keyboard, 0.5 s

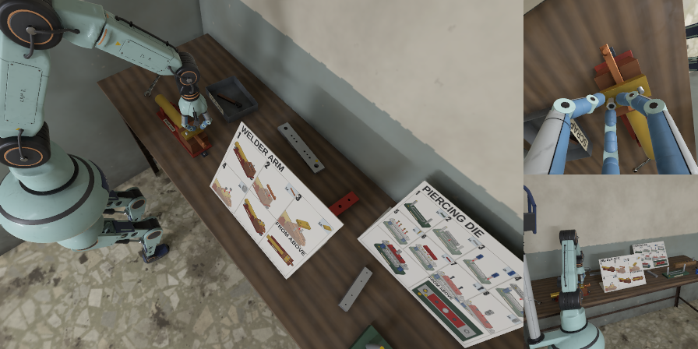R -190 824 652, 0 100 0, -97 0 25, 20, tips 0 -18 146, 16 9 146, -15 9 146. Base. Camera 930, 5 88 48, 100 -6 0

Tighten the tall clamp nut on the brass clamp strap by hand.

> q2 x8 thumb 0 3 0 index -4 -1 0 middle 4 -2 0
